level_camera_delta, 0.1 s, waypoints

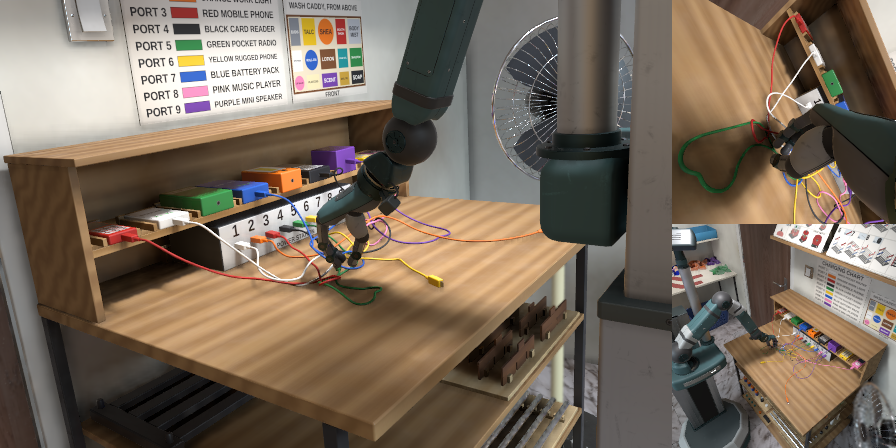R -9 297 918, 3 97 25, -92 -7 38, 7, tips 15 37 123, 23 59 125, 6 58 124. Base. Camera 1117, -2 25 97, 100 8 0

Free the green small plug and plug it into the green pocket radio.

R490510500507492498493t501509498i500496499m500496498 B500500500
